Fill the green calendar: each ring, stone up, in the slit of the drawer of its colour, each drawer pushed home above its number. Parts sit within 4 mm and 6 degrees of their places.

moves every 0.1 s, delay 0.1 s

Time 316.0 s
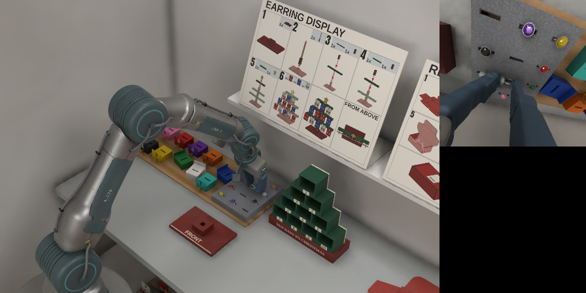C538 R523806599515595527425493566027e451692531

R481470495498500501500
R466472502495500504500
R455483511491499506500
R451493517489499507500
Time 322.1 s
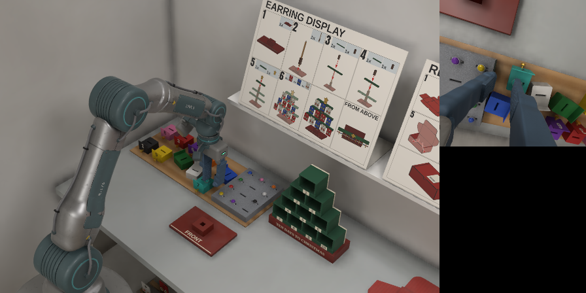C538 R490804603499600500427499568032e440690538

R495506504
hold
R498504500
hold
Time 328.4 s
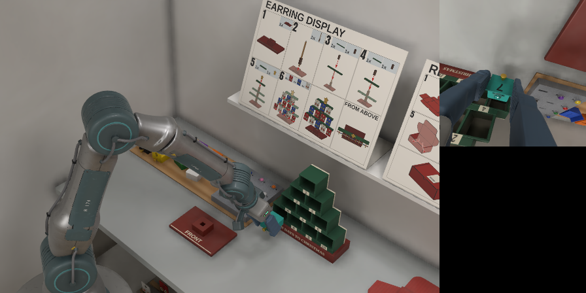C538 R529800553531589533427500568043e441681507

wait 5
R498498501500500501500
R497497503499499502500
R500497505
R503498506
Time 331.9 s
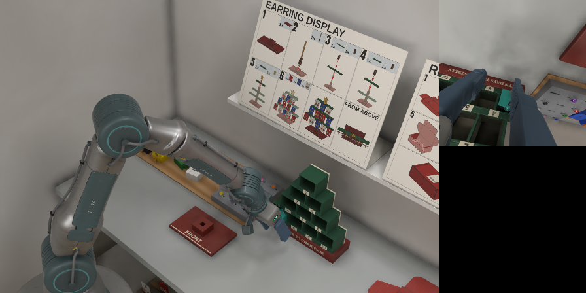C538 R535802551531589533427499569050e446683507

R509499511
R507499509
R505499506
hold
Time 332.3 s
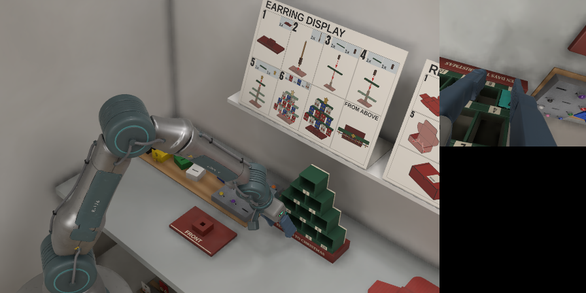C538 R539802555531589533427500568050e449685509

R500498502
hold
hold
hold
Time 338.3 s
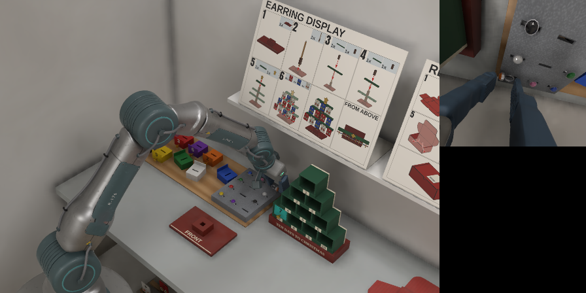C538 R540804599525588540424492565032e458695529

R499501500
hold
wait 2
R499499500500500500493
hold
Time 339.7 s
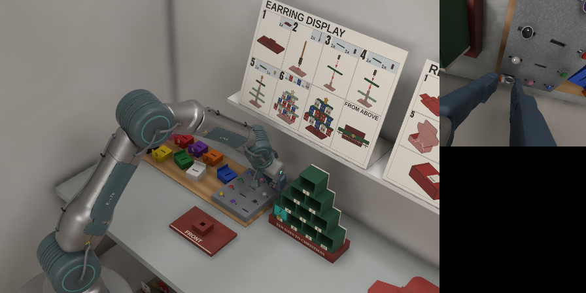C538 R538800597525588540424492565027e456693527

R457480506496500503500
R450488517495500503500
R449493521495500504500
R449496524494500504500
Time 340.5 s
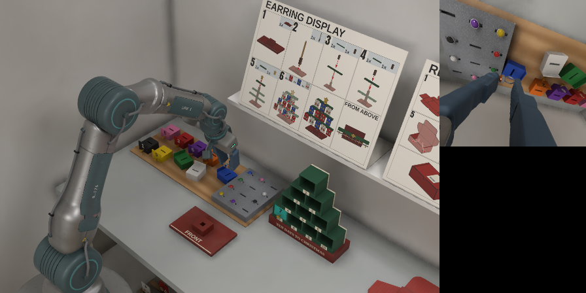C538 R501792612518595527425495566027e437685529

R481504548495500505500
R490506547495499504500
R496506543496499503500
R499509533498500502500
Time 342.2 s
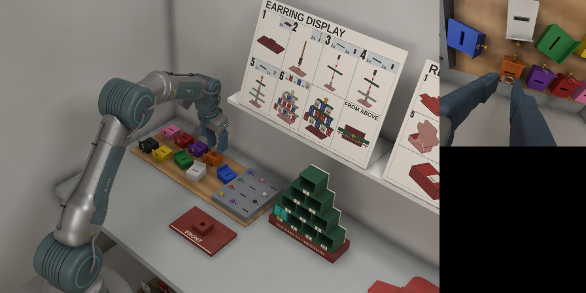C538 R494801640510598517425496566027e442700553

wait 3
R501504498501501501500
R502508498502502502500
R502510498502502502500
R500507499
R499505499
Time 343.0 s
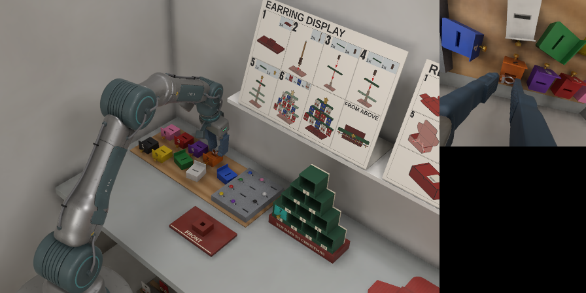C538 R495804639508598519426493567027e443701553

R500503499
R500502499
hold
hold
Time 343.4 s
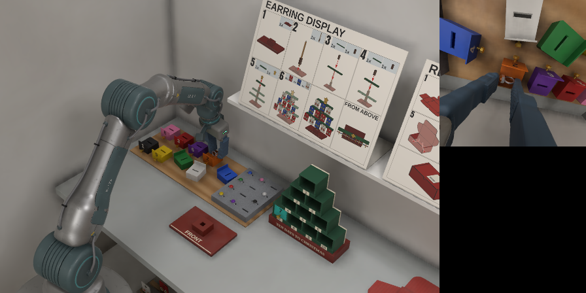C538 R494806639509598519427493568027e444702554

R500499499500500500510
R500499499500500500505
hold
hold
hold
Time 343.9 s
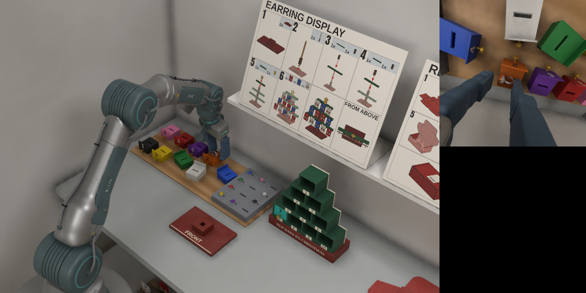C538 R494806639508598519427494568033e444702554

hold
R499497500497500501500
R498493501490500502500
R497489499486500504500
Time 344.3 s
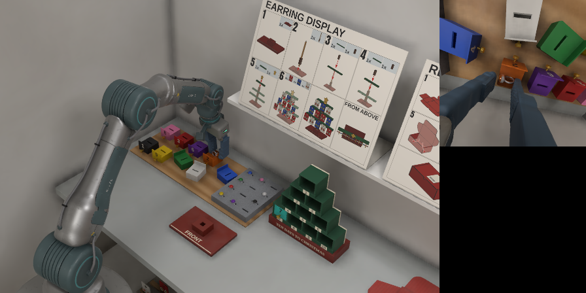C538 R494805639508598516427495568032e444702554

R496488494487500507500
R499490489491500507500
R506495487
R507501491
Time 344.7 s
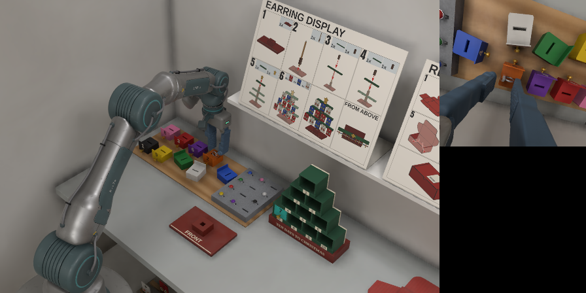C538 R494801637500600500427500568032e446708560

R502505496
R497506501
R496506502
R497505502
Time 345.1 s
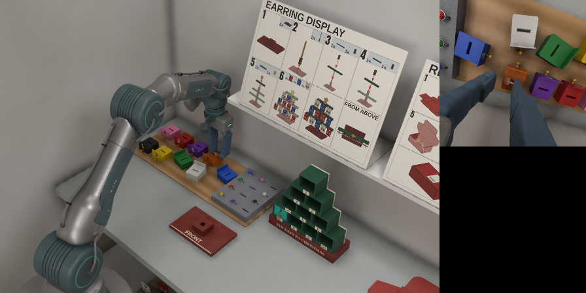C538 R494804636500600499427500568032e447709560

R498505501
R498501501
R499492500
R503488496
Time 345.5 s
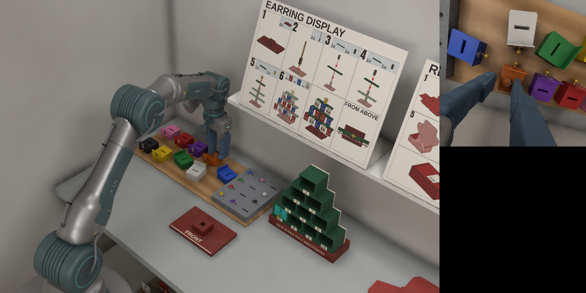C538 R494805637500600499427500568032e447710561

R509490489
R510498488
R505504495
R497507502
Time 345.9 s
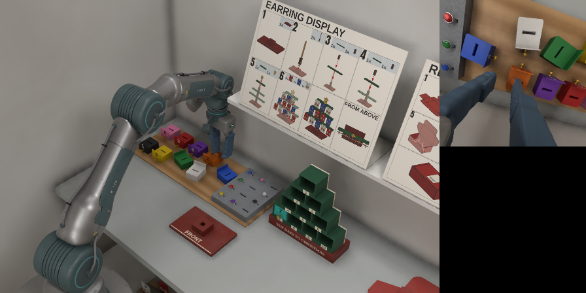C538 R497803634500600500427500568032e448708559

R493507505
R494507504
hold
hold
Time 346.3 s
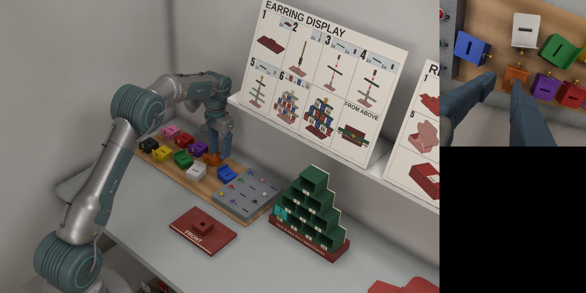C538 R495804636500600500427500568032e448709560

R499500500503500498517
R499495501506500495500
R497490501509500491500
R495486500511501489500
R490488498512501488500
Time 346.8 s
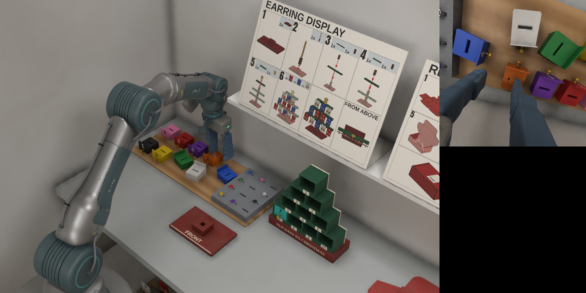C538 R495803637508599508427500568049e442701554

R487492498512500488500
R486496498511500489500
R486497497510500491500
R488498497508500493500
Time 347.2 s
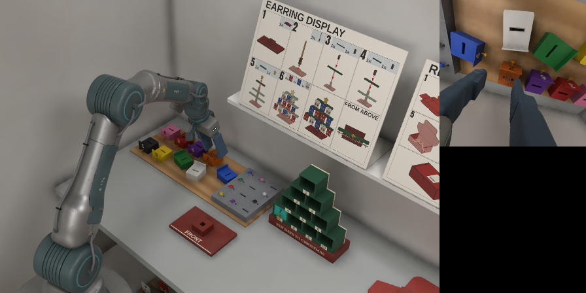C538 R490800636522595523427501568049e436694548

R491498498507500494500
R493498499505500496500
R495498498503500497500
hold
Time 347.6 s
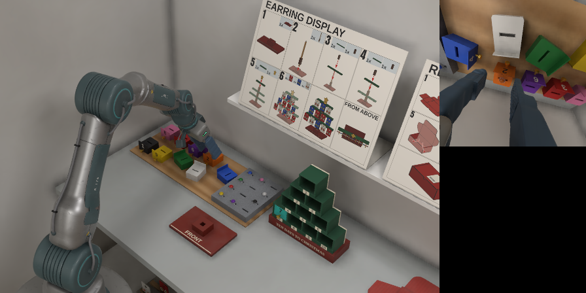C538 R486800636530590533427500568049e431690543

hold
hold
R500504499
R500510499500501500500
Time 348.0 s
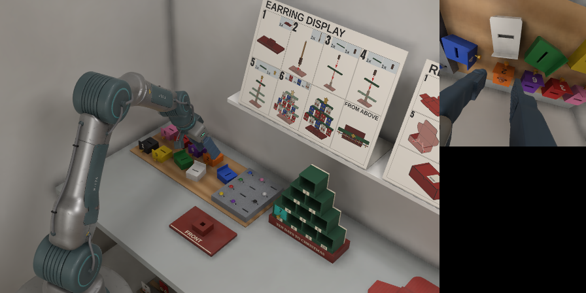C538 R486800636531589533427500569049e430690543

R500516499
R500516499
R500515499
R500512499
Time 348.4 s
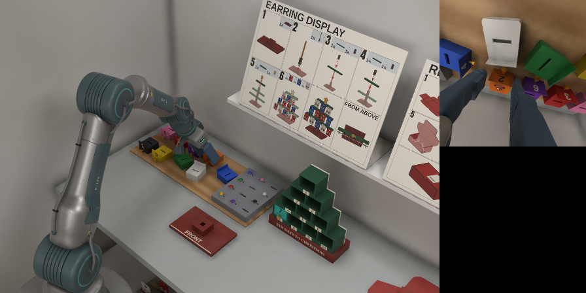C538 R486807636531589533428500569049e432692546

R501509498
R501505498
R500502498
hold
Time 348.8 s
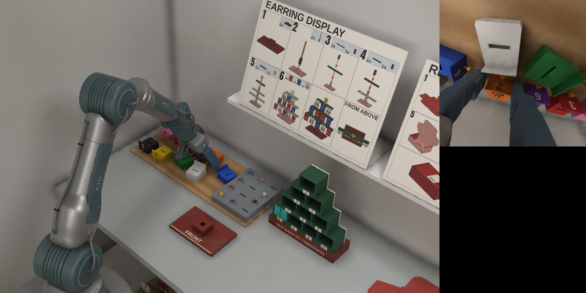C538 R486810636531589533428500569049e433693548

hold
R500499499
R500499499501500500491
hold
hold
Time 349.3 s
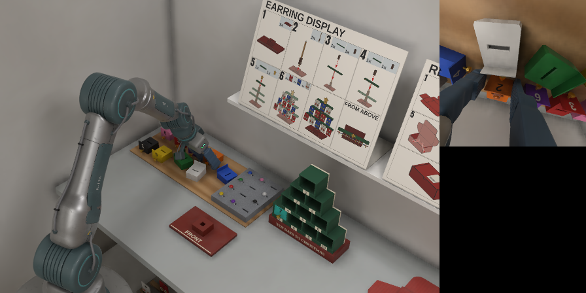C538 R486810636531589533428500569049e433693548

hold
R500496499
R500485499
R500470498500500500497
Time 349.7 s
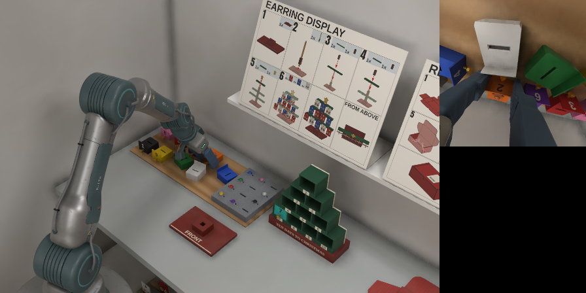C538 R486810636531589533428500569043e433693547

R500457490
R501453479
R501462463
R502475450
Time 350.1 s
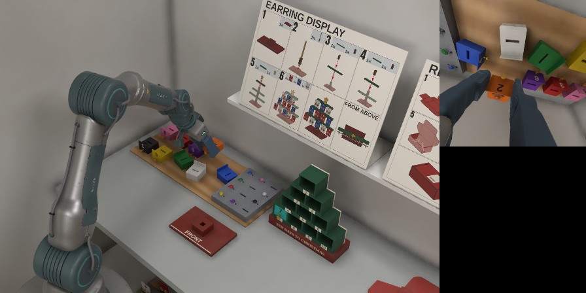C538 R486793630531589533428500569043e429687539

R502484443
R502486441
R502486442
R503485441
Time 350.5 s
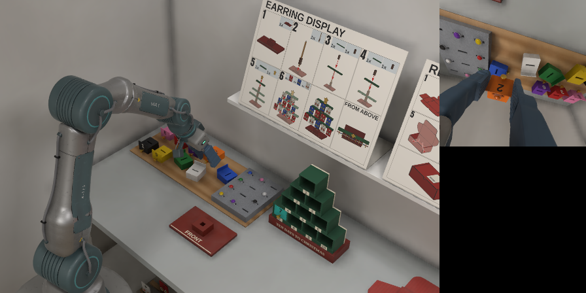C538 R487787608531589534428499569043e424679521

R507486442
R512487443499500500500
R520489446
R527490448
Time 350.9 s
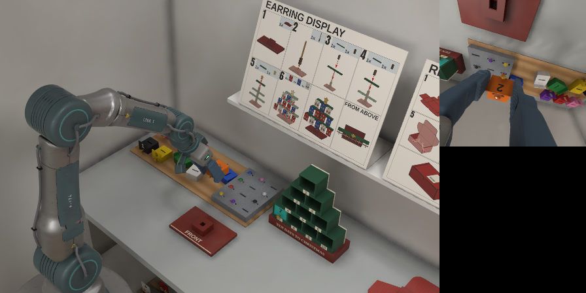C538 R491781585531589534427499569043e416675505

R534492452
R538492454
R540493456
R540493455
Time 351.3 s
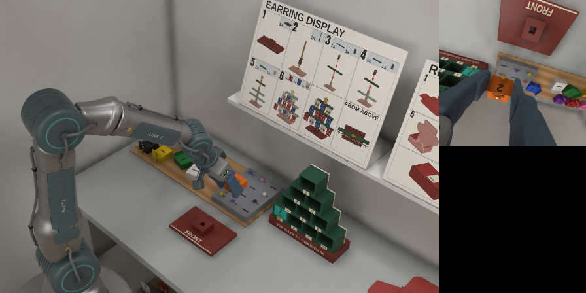C538 R507778564531589534427499568043e415675500

R541493456
R541493456500500499500
R540494461
R539494467
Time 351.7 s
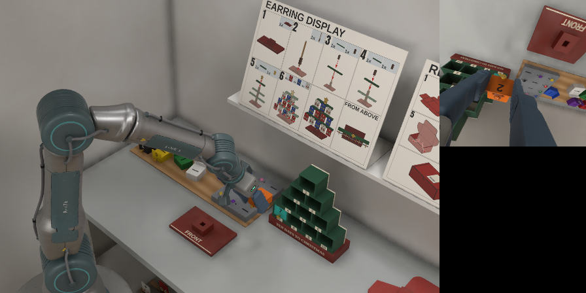C538 R523775546531589534427499568043e422676500

R535496482
R530497495
R521498505
R512498507
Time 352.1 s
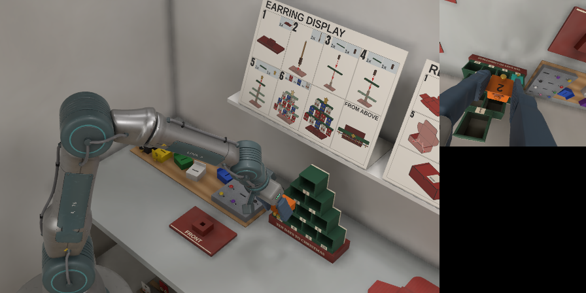C538 R535775542531589534427499568043e430677500

R504498505
hold
R499499500
hold
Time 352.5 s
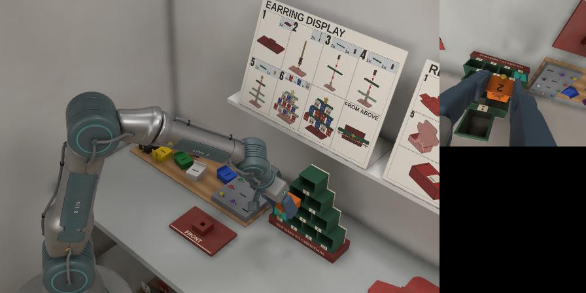C538 R537774544531589533427500568043e433678501

hold
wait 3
R498498501
hold
hold
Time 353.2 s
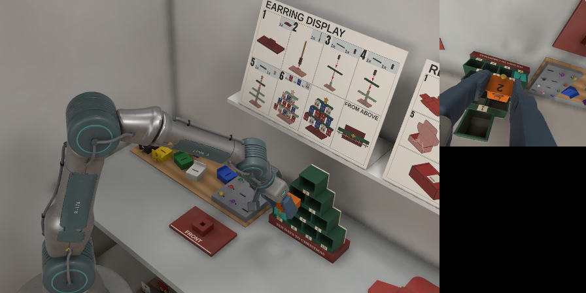C538 R537774544531589533427500568043e433678501

R498499500
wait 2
R501499503499499501500
R504500506
R507500509499500501500
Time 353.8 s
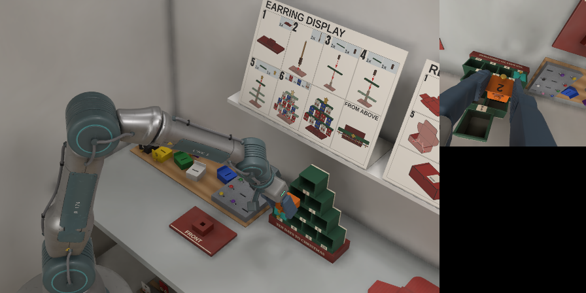C538 R537775545531589533427500568043e434678502

R509499510
R510499512500500500500
R511500513
R510500512
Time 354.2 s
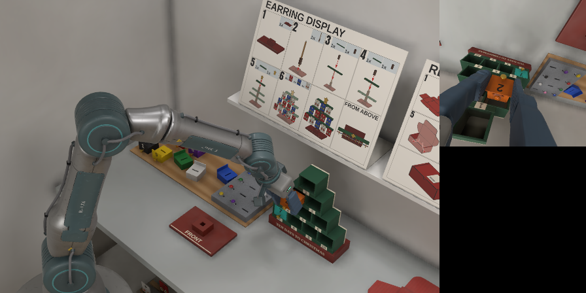C538 R541775549530590532427500568043e438680504

R508500510
R504500506
hold
hold
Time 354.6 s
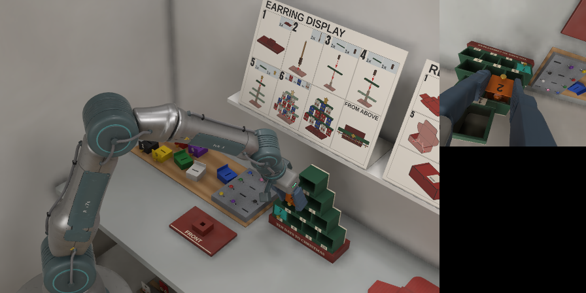C538 R545775552530590532427500568043e441681505

hold
R499500501500499500507
hold
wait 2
R495498497
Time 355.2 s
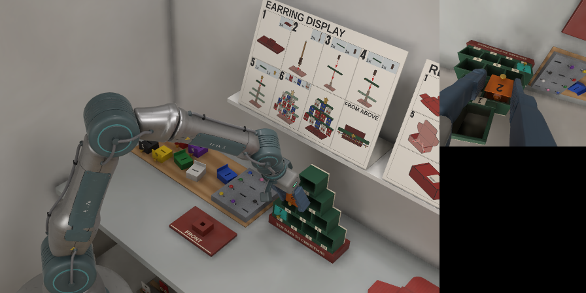C538 R545776553530590532427500568050e442681506

R489498493501501499500
R485498487
R483499480501501499500
R491500477
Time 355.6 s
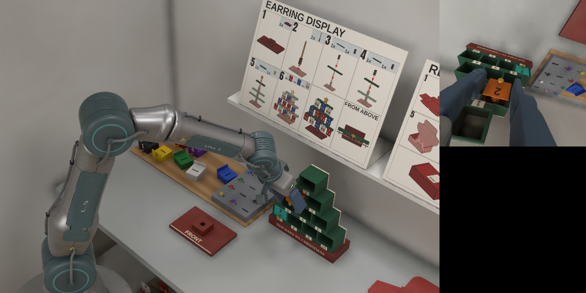C538 R542776550531589533427500568050e438680504

R505502479
R515502487
R516502499499500500500
R512499508
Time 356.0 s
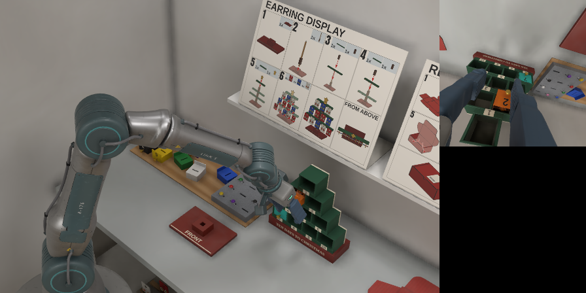C538 R543777542531589533427500569050e438680502

R509499511
R508499509
R506499508
R504499506
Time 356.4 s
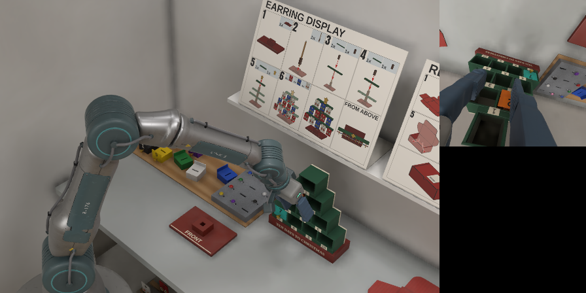C538 R547777545531589533427500569050e443681503

hold
R500498502
hold
hold
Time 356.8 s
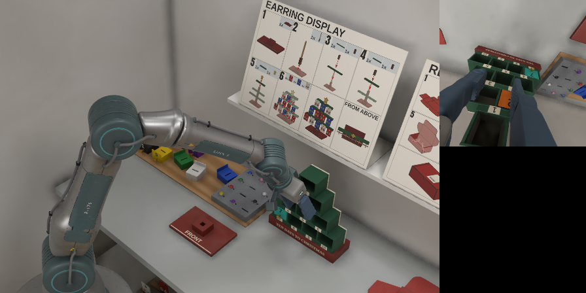C538 R548777546531589533427500569050e444682504

R490498492499500501482
R478498486498500502500
R465502493496500504500
R459508510494500505500
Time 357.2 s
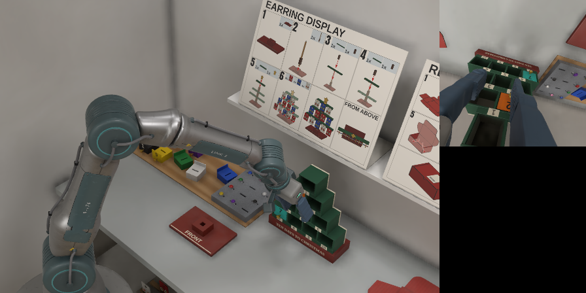C538 R545777544529590531427500568044e441680503

R461515528494500506500
R466518539494500505500
R470519545495499505500
R470519546495499505500
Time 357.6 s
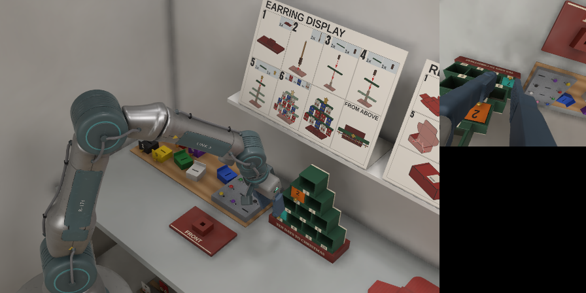C538 R530782552523594524427500569032e436679506

R470518545496499505500
R470518544496500505500
R473517542496500505500
R476516538496500505500
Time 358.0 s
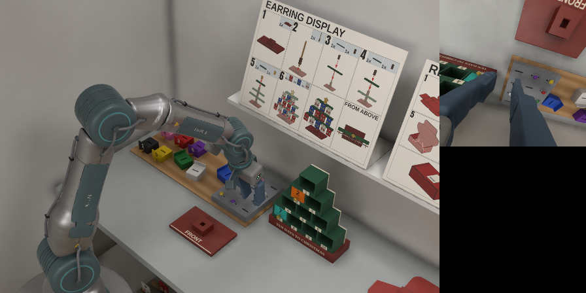C538 R518790571517597517427501568032e438681515

R482516530497499503500
R487516521498499502500
R492514512
R497510506
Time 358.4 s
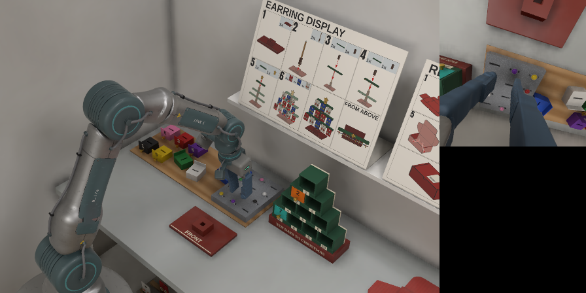C538 R511798584512599512427501568032e441684524

R499506502
hold
hold
hold
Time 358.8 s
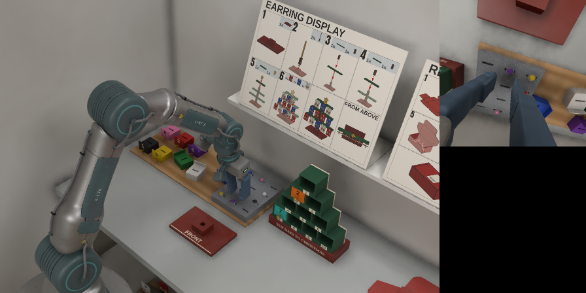C538 R510801586512599512426501568032e442686525

hold
hold
R500498499
hold
R500499499
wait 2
R499505499
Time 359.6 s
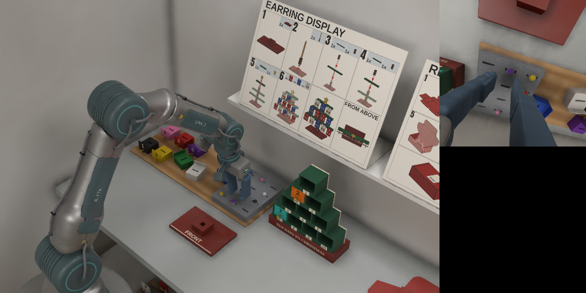C538 R510801585512599512426501568032e442686525

R499511499501501501500
R500512498
R500508498500501500500
R501503496498500498500
